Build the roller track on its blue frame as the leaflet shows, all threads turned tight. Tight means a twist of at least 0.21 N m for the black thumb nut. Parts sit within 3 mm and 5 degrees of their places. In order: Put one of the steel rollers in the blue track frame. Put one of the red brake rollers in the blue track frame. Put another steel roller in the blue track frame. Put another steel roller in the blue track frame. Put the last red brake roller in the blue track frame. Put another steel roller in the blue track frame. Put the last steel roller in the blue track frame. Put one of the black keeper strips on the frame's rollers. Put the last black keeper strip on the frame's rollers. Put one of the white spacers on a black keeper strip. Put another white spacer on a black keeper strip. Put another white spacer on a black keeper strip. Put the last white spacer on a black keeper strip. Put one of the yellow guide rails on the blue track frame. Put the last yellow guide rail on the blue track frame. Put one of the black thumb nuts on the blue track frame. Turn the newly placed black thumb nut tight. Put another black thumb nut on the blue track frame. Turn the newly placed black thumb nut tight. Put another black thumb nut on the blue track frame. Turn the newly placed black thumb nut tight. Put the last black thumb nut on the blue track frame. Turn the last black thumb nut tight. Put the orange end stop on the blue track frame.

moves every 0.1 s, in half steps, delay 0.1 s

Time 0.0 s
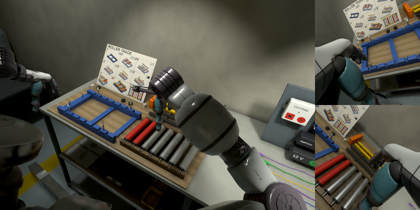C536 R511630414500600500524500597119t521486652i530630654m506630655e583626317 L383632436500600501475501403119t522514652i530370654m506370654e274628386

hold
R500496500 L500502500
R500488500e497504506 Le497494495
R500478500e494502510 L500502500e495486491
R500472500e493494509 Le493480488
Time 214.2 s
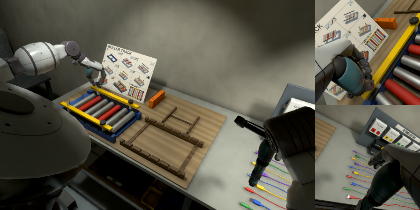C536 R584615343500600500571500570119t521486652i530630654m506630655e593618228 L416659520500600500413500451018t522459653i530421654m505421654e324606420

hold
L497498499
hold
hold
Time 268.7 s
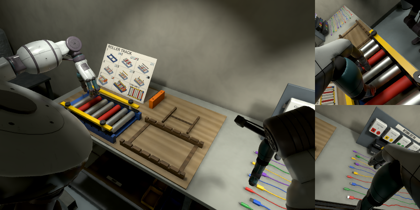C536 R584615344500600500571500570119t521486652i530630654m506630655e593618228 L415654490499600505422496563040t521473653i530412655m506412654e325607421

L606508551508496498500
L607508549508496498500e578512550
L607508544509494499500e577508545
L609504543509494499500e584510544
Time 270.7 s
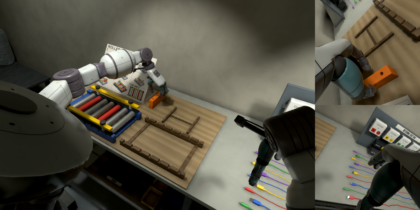C536 R584615344500600500571500570119t521486652i530630654m506630655e594618228 L508671519500597523415488551040t521473653i530412655m506412654e406619448

L500502500
L500514500
L499534503500498500500e496508498
L499546503
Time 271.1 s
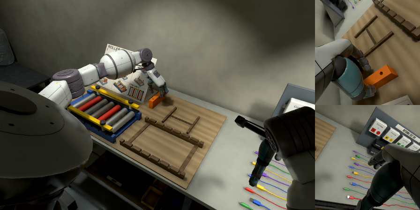C536 R584615343500600500571500570119t521486652i530630654m506630655e593618228 L508672519500597523415488551040t521473653i530412655m506412654e406619448

L499544503t500499500i500501500
L500534500t500496500i500504500m500503500
L500522500t500495500i500505500m500504500
Lt500495500i500505500m500504500
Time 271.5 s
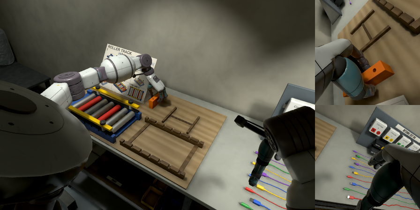C536 R584616344500600500571500570119t521486652i530630654m506630655e593618228 L507681519500597523414488550036t521470653i530414655m506413654e406622448

L500502500t500496500i500505500m500504500
Lt500496500i500505500m500504500
Lt500496500i500506500m500504500
Lt500501500i500500499m500505500
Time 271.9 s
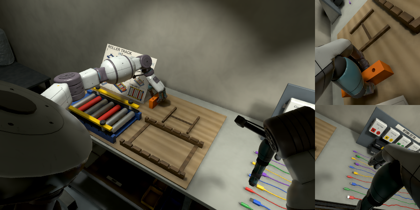C536 R584615344500600500571500570119t521486652i530630654m506630655e593618228 L508681519500597523414488550027t521466653i530419655m506418654e406623448

Lt501495499i500504499m500501500
Lt501486496i499510497m500503498
Lt502476493i499516495m500505497
L500496500t502476492i499517495m500507497
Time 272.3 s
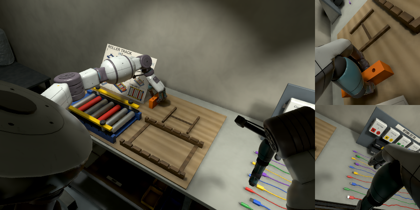C536 R584615344500600500571500570119t521486652i530630654m506630655e593618228 L508681519500597523414488550024t521464653i530421655m506420654e406623448

L500488500
L502464499t503477493
L502434499
L499406498e495456503
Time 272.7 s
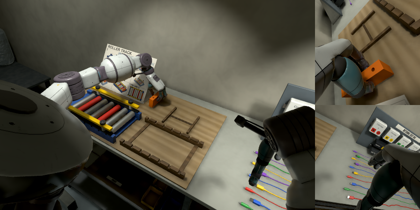C536 R584616344500600500571500570119t521486652i530630654m506630655e593618228 L508677519500597523414488550023t521463653i529420655m505419654e406622448

L496390498e495448503
L486386487e481450504
L472392472e460458503
L447416457
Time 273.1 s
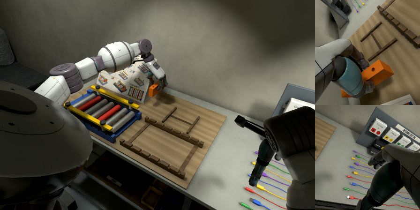C536 R584616344500600500571500570119t521486652i530630654m506630655e593618228 L506656518500597523414488550023t521463653i529420655m505419654e404613449

L426444441
L411476434
L403490434e374500479
L397498442e374498472
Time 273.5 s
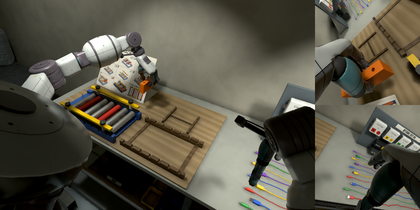C536 R584615344500600500571500570119t521486652i530630654m506630655e593618228 L491645506500597524414487550023t521463653i529420655m505419654e384610447

L393500451e380498466
L387500469
L384498484
L381500495
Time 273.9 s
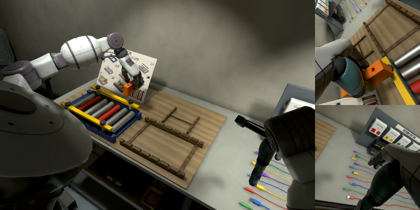C536 R584615344500600500571500570119t521486652i530630654m506630655e593618228 L469645498500597524414488550023t521463653i529420655m505419654e360609441

L380502505
L381500510
L382500511
L383498510
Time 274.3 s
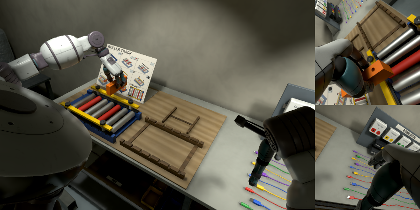C536 R584615344500600500571500570119t521486652i530630654m506630655e593618228 L445645499500597524414488550023t521463653i529420655m505419654e343608433

L383498510
L383496510
L382498511
L383498510
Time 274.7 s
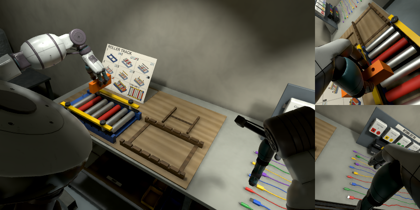C536 R584615344500600500571500570119t521486652i530630654m506630655e593618228 L421645501500597523414488550023t521463653i529420655m505419654e330607424

L383498510
L385504509
L387514508e460496463
L400538507t502478493i500518494m501508497e466500466
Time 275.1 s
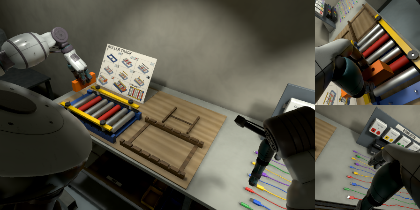C536 R584615344500600500571500570119t521486652i530630654m506630655e593618228 L397646503500597523414488550023t521463653i529420655m505419654e320604415

L419566508e472504472
L448584507e484496481
L476582502e492496491
L495558499e496502498
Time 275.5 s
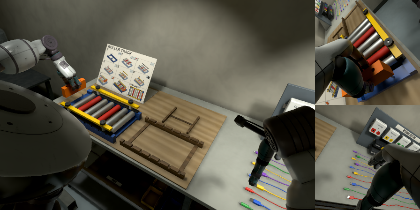C536 R584615344500600500571500570119t521486652i530630654m506630655e593618228 L382659505500597523414488550023t521463653i530421655m506419654e314604410

L502524499
hold
hold
L499498498
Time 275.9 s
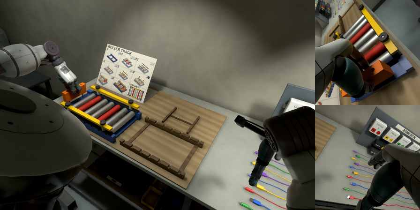C536 R584616344500600500571500570119t521486652i530630654m506630655e593618228 L382665505500597523414488550023t521463653i530421655m506419654e314604410

L496504498499498494500
L496512498497498490500
L495516499498498492500
L497516499500500496500
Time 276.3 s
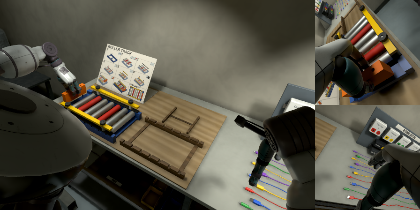C536 R584615344500600500571500570119t521486652i530630654m506630655e593618228 L381667504503598521414492550023t521463653i530421655m506419654e313604409

L500510500
hold
hold
hold
L502514499
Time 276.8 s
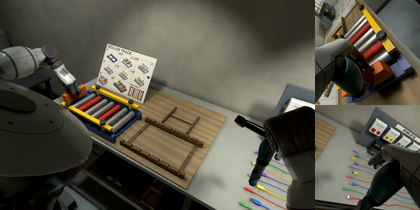C536 R584615344500600500571500570119t521486652i530630654m506630655e593618228 L381669504505598522414493550023t521463653i530421655m506419654e313604409

L502530499t502484496i500513496m500506498
L502530499t501494499i500504499m500502499
L500514500500500500500t500501500i500499500m500499500
L500504500
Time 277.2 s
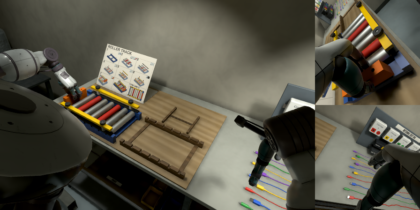C536 R584615344500600500571500570119t521486652i530630654m506630655e593618228 L382674504505598522414493550024t521464653i530420655m506419654e314604409

L499500498i500499500m500499500
L500498500t500500499m500499500
L500490500t500502500i500497500m500497500
L500464500t500506500i500493499m500495500
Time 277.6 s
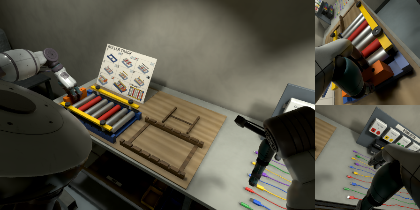C536 R584615344500600500571500570119t521486652i530630654m506630655e593618228 L381673504505598521414493550028t521466652i530418655m506417654e314604409

L497436502t501503501i500497500m500499500
L481416511t501504500i500496500m500497500
L465410520t501506500i500495500m500494500
L454408529t500509500i500492500m500490500
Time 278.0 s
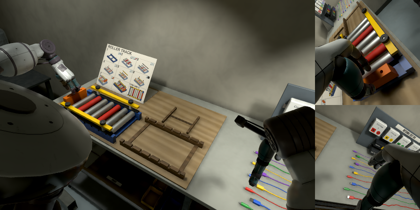C536 R584615343500600500571500570119t521486652i530630654m506630655e593618228 L379660506505598522414493550037t521470653i530413655m506413654e313604409

L454412532t500511500i500490500m500489500
L459424529t500512500i500489500m500489500
L470440520t500512500i500489500m500489500
L484466512t500511500i500489500m500489500
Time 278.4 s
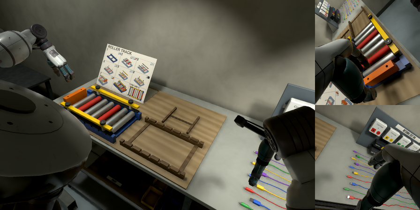C536 R584615344500600500571500570119t521486652i530630654m506630655e593618228 L370643511505598521414494550063t521484653i530400655m506399654e316603412

Li500493500m500494500
hold
hold
L498500501
hold
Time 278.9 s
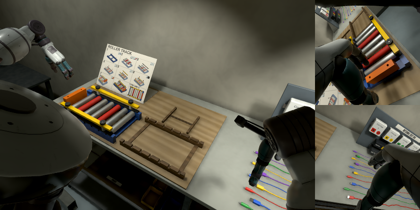C536 R584615344500600500571500570119t521486652i530630654m506630655e593618228 L369640512505598521413493550080t521492653i530392655m506392654e317604413

hold
hold
hold
hold
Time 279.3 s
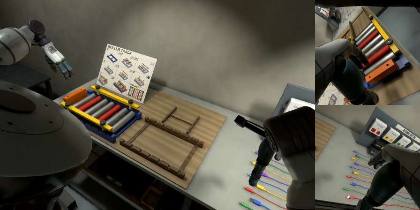C536 R584615344500600500571500570119t521486652i530630654m506630655e593618228 L369640512505598521413493550080t521492653i530392655m506392654e317603413

hold
hold
hold
hold
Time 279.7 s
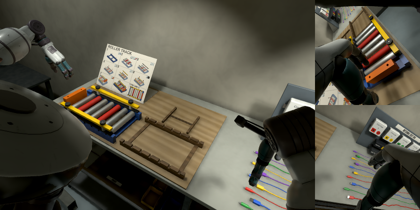C536 R584615344500600500571500570119t521486652i530630654m506630655e593618228 L369640512505598521413493550080t521492653i530392655m506392654e317604413

done
